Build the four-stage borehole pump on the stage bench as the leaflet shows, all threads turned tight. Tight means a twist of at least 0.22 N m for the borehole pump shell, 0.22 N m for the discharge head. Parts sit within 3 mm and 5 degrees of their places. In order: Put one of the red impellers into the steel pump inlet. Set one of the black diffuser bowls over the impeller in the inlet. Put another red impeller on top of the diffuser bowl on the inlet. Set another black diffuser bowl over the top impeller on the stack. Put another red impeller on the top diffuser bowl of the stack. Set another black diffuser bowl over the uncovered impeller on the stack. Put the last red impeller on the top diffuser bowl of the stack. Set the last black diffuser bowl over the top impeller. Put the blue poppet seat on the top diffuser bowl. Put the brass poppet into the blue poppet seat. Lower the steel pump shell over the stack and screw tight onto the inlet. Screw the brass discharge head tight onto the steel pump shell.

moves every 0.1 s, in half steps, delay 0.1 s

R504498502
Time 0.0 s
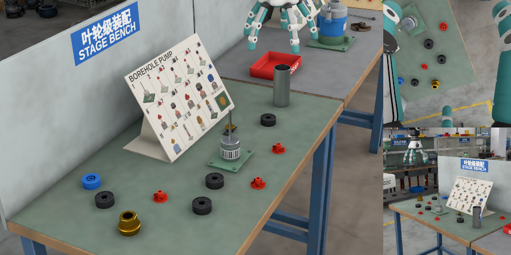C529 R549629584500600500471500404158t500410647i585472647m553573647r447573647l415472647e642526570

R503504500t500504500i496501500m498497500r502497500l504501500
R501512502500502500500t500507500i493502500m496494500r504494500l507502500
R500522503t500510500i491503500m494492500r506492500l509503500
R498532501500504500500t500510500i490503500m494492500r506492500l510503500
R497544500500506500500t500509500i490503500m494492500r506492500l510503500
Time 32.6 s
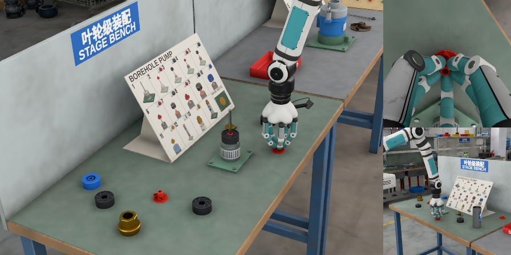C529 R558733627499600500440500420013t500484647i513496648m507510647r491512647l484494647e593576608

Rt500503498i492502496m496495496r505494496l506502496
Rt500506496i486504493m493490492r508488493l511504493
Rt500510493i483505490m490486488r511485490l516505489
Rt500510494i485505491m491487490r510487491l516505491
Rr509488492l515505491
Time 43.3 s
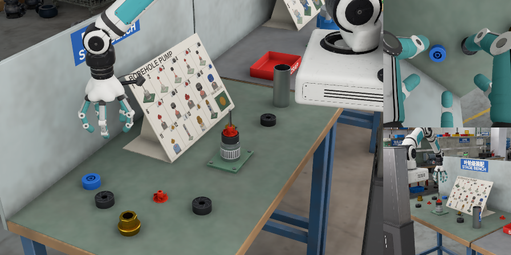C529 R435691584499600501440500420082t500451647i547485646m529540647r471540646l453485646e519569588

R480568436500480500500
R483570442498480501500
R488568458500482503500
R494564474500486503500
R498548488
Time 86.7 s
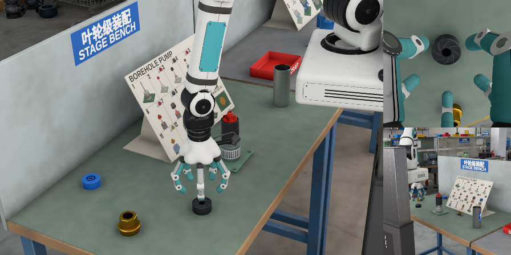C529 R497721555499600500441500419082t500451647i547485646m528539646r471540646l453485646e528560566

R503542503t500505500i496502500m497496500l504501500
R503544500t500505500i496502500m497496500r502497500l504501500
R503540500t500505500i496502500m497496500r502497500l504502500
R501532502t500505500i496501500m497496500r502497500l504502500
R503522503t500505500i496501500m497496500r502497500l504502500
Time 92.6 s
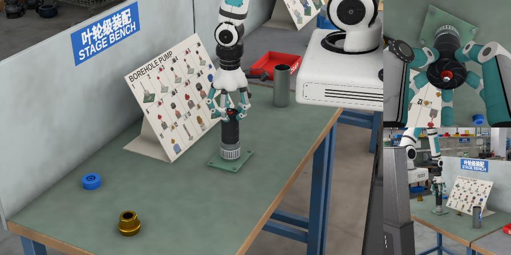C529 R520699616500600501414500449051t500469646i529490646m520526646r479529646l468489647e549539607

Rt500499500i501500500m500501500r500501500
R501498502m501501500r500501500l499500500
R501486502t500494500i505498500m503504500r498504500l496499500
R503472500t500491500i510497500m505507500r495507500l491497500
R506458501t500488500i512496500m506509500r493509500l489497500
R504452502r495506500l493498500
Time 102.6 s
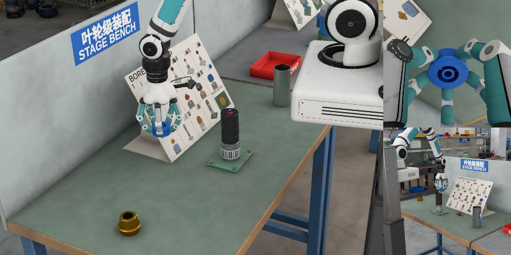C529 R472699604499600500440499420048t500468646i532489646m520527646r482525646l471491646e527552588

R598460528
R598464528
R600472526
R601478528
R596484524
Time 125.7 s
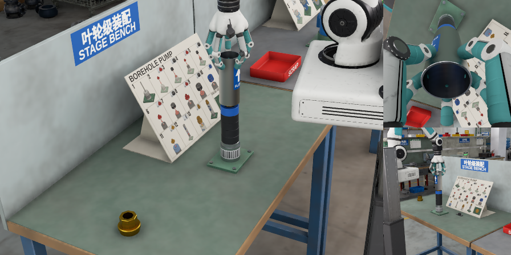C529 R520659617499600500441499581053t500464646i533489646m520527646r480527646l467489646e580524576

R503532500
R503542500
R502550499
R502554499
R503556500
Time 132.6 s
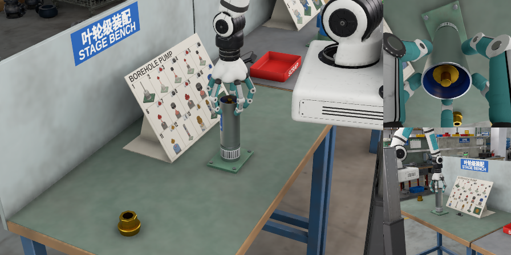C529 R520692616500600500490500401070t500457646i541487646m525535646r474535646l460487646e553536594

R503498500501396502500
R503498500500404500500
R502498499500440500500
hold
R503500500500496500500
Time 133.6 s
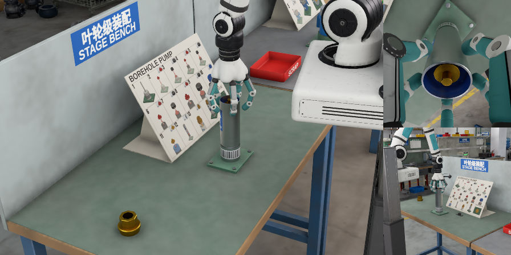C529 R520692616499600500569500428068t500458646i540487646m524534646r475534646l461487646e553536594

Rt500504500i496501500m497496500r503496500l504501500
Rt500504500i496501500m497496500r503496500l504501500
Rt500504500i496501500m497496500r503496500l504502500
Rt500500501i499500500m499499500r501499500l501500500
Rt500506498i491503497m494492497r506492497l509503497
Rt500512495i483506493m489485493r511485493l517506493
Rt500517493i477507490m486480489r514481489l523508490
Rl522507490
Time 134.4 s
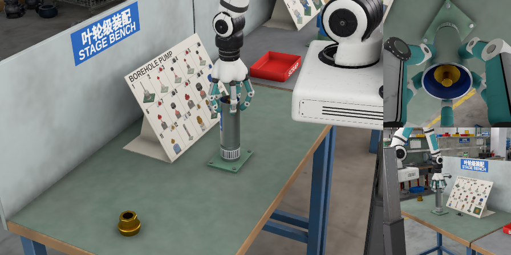C529 R520692616499600500569500428054t500465646i534489646m521529647r479528647l467489646e553536595

R503498500500504500500t500515494
R503498500500530500500
R503498500500562500500
R503498500500584500500
R503498500500598500500
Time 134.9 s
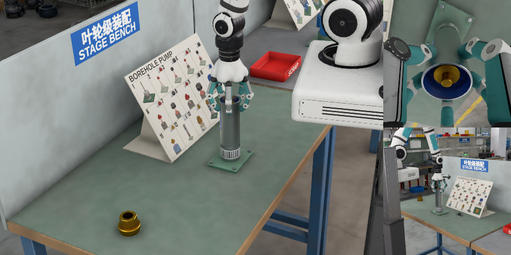C529 R520693616499600500543500410054t500465646i533489646m521528646r480528646l467489646e552536595

R503498500498604501500
R503498500498604501500
R503498500499604498500i479508491m486483491r512482491
R503498500499604498500
R503496500500606500500
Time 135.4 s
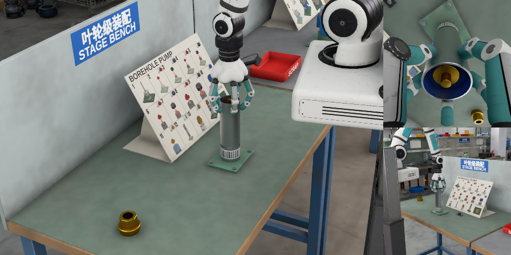C529 R520693616500600500449500414054t500465646i534489646m521528646r480528646l467489646e552536595

R503496500498606501500
R503498500498604501500
R503496500500604500500
R503496500500604500500
R503498500498606501500
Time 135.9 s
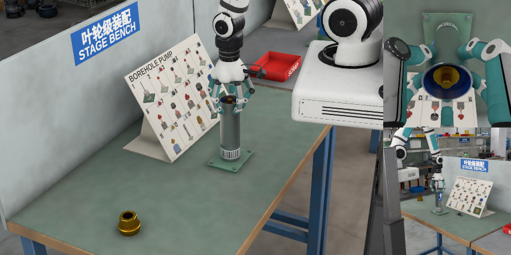C529 R520693616500600500400500496054t500465646i534489646m521528646r480528646l467489646e552536595

R503496500498606501500
R503496500500604500500
R502496499500604500500
R502496499498604501500
R503496500498604501500
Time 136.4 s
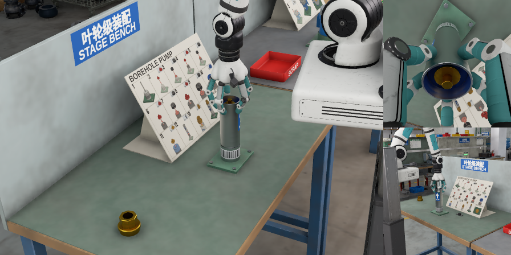C529 R520693616500600500443500582054t500465646i533489646m520528646r480528646l467489646e552536595

R503496500500606500500
R502496499500606500500
R502496499498604501500
R503496500498604501500
R503496500500604500500
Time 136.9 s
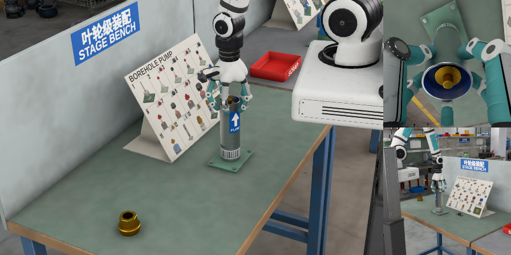C529 R520693616499600500538501593054t500465646i534489646m521528646r480528646l467489646e552536595

R502496499500604500500
R502496499500606500500
R503496500500606500500m485482490l521506491
R503496500500604500500
R502496499500604500500
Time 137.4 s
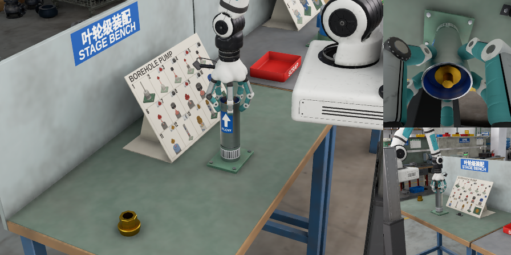C529 R520693616500600500598500519054t500465646i534489646m520528646r480528646l467489646e552536595

R503496500500598500500
R503496500500560500500
R502496499500520500500
hold
hold
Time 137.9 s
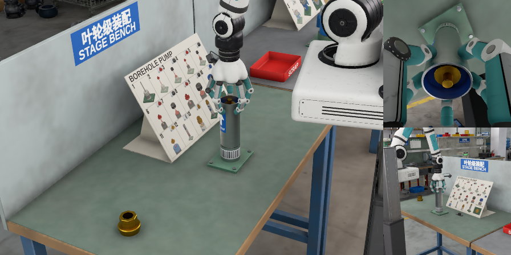C529 R520693616500600500593500463054t500465646i534489646m520528646r479528646l467489646e552536595

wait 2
R503494500t500508497i489504496m493491496r507490496l511503496
Rt500501500i499500500m500499500r501500500l501500500
Rt500499500i501500500m500501500r500501500l499500500
hold
Rt500500499i500500499m500500499r500500499
R502496499500496500500t500499500i501500500m501501500r499500500l500500499
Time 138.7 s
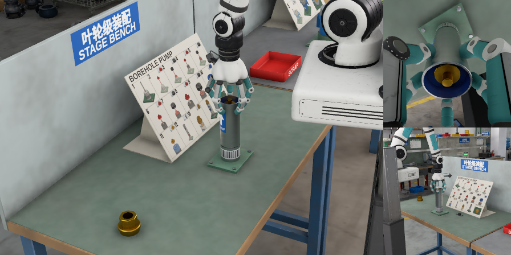C529 R520692616500600500593500463058t500463646i536489647m521530647r478530647l465488647e553536595

R502498499500470500500t500495500i504498500m503504500r497504500l496499500
R503498500501440502500t500493500i506498500m504505500r496505500l494498500
R503498500501416502500t500496500i505498500
R503498500500402500500i502499500m502502500l497499500
R503500500500396500500r500501500
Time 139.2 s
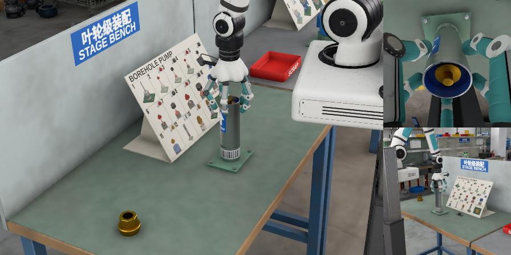C529 R520692616499600501599501513070t500457646i541487647m525535647r475534646l460487646e553536594

R503500500500396500500
R503498500500396500500
R503498500500396500500
R503498500500396500500
R503498500500396500500
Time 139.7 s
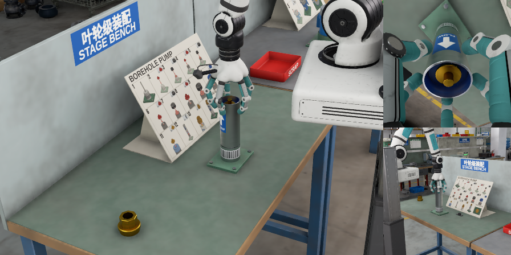C529 R520692616499600500543500590070t500457646i541487647m525535647r475535646l459486646e553536594

R501498502500396500500
R501500502500396500500
R502500499500396500500
R502498499501396502500
R503498500501394502500
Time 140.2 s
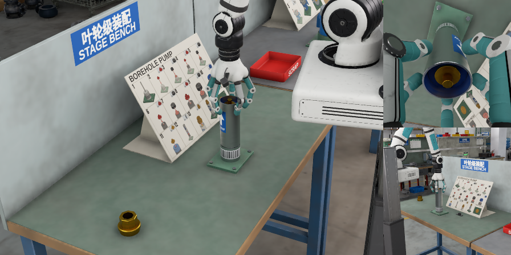C529 R520692616500600500448500586070t500457646i541487647m525535647r475535646l459486646e553536594

R503498500500394500500
R503498500500396500500
R501498502500396500500
R503500500500396500500
R503500500500396500500
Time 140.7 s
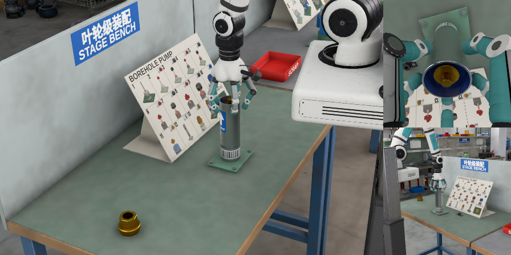C529 R520692616499600500400499502070t500457646i541487647m525535647r475535646l459486646e553536594

R503498500501396502500
R503498500501396502500
R503498500503396500500
R500498500502396499500
R502498499500396500500
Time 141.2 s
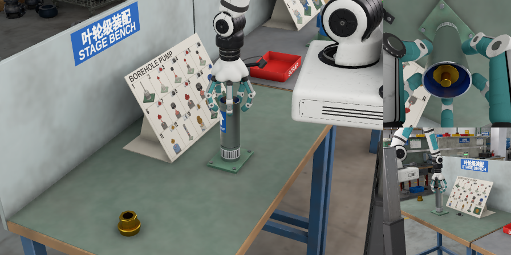C529 R520692616499600500443500417070t500457646i541487647m525535647r475535646l459486646e553536594

R503500500500396500500
R503500500500396500500
R503498500500396500500
R503498500501396502500
R503498500501402502500
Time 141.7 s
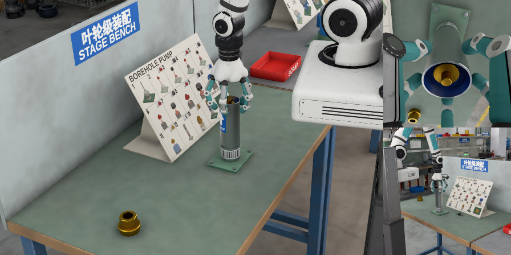C529 R520692616500600500538500408070t500457646i541487647m525535647r475535646l459486646e553536594

R503498500500440500500
R501498502500480500500
hold
hold
R503502500t500501500i499500500m499499500r501499500l501501500
R502504499t500504500i495501500m497496500r503496500l504502500
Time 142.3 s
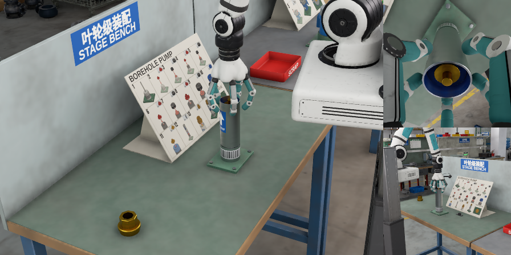C529 R520692616499600500569501428070t500457646i541487647m525535647r475535646l459486646e553536594

Rt500504500
Rt500504500i495502500m497496500r503496500l504501500
R503498500t500504500i496502500m497496500r503496500l504501500
Rt500504500i496502500m497496500r503496500l504501500
Rt500504500i500501500m497496500r503496500l504501500
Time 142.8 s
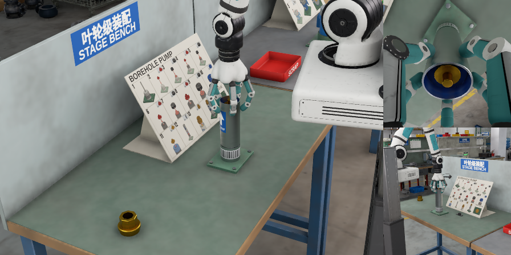C529 R520693616499600500569501428059t500462646i536488647m522530647r478530646l464488646e552536595

Rt500501500i499501500m499499500r501499500l501500500
Rt500506498i490503497m494492497r506492497l509503497
Rt500512495i481506492m489484492r511485492l517506493
Rt500517493i476508489m486480489r514480489l522507490
R503498500500504500500r514481490
R503498500500530500500
R503498500500560500500
R503498500498584501500i478508490
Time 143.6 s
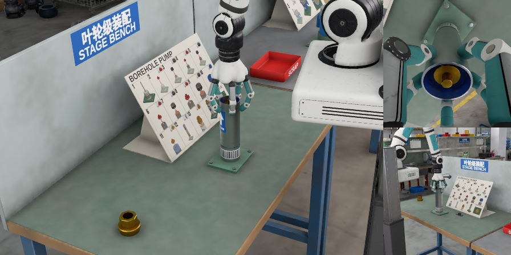C529 R520693616500600500562500421054t500465646i534489646m520528646r480528646l467489646e552536595

R503498500498598501500
R503496500500604500500
R503496500499604498500
R503498500499604498500
R503498500500606500500
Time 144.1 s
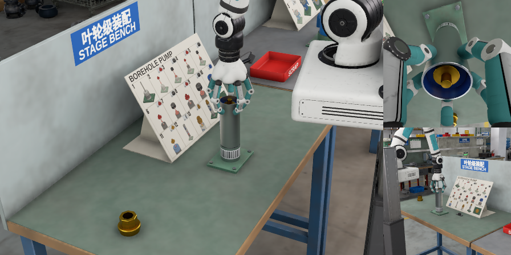C529 R520693616499600500477500403054t500465646i533489646m520528646r480528646l467489646e552536595

R503496500498606501500
R503496500498604501500
R503496500500604500500
R503496500500604500500
R504496499498606501500
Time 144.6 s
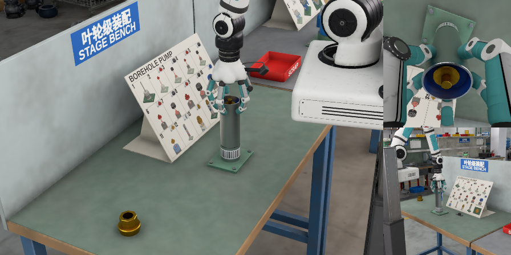C529 R520693616499600500406500467054t500465646i533489646m520528646r480528646l467489646e552536595

R504496499498606501500
R502496499499604498500
R502496499499604498500
R502496499498604501500
R502496499500604503500
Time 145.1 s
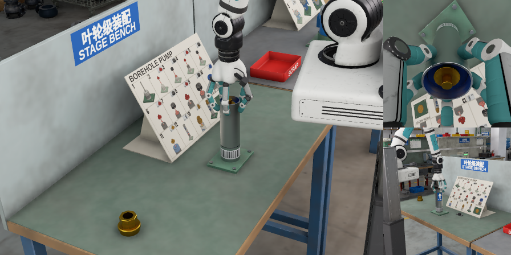C529 R520693616500600500421500561054t500465646i533489646m520528646r480528646l467490646e552536595

R502496499500606500500
R502496499500606500500
R502496499498604501500
R502496499498604501500
R502496499500604500500t500515494r514482490l521505491
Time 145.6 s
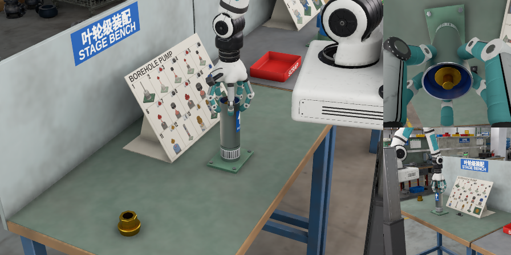C529 R520693616500600500509500600054t500465646i533489646m520528646r480528646l467490646e552536595

R502496499500604500500
R502496499500606500500
R502496499500606500500
R502496499500604500500
R503496500500604500500
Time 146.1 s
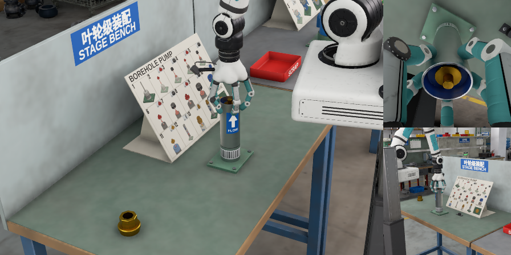C529 R520693616500600500588500547054t500465646i534489646m520528646r480528646l467489646e552536595

R503496500500604500500
R503496500501598502500
R503494500501562502500
hold
hold
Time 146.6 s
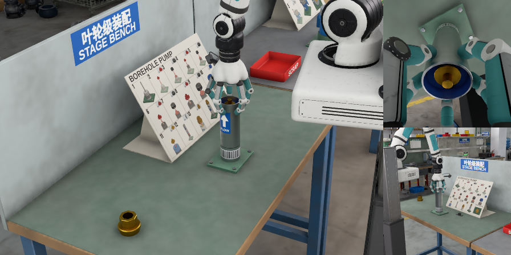C529 R520693616499600500593501464054t500465646i534489646m520528646r480528646l467489646e552536595

hold
Rt500508497i489504496m493490496r508491496l511503496
Rt500499500i499500500m500499500r501500500l501500500
Ri501500500m500501500r500501500l499500500
R501494502r500501500
Rt500500499m500500499
